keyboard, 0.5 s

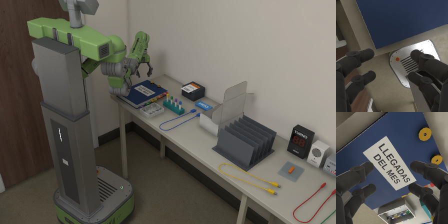R -142 1062 2072, 2 99 -10, 98 0 20, 50, tips 19 -33 147, 18 33 146, -18 33 146, -18 -33 147. L -312 1064 1962, 13 99 5, 39 0 -92, 50, tips 18 33 147, 18 -33 147, -18 -32 146, -18 33 147. Base. Camera 1198, 1 55 83, 100 -2 0

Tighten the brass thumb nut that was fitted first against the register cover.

esc
